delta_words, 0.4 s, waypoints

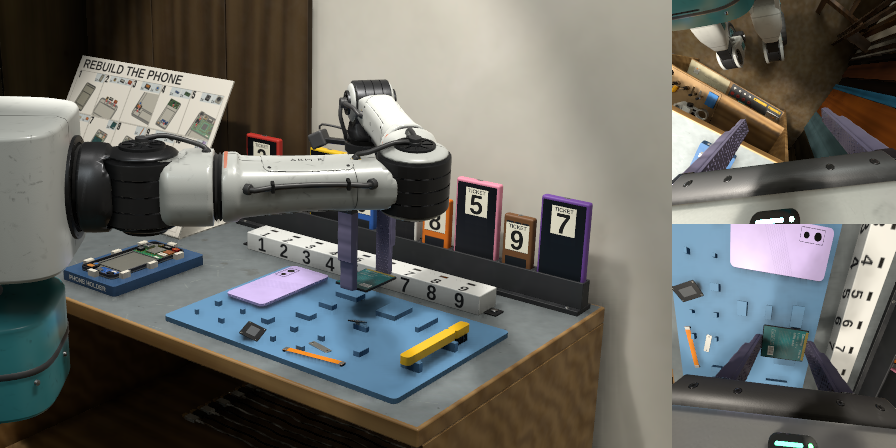R 53 576 1550, 0 100 0, 62 0 78, 75. L -620 459 1490, 0 100 0, -100 0 -3, 128. Camera 639, 0 31 95, 100 -1 0

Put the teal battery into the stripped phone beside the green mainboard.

R left 142 up 1 away 55 tipaway 0 close 4 L right 0
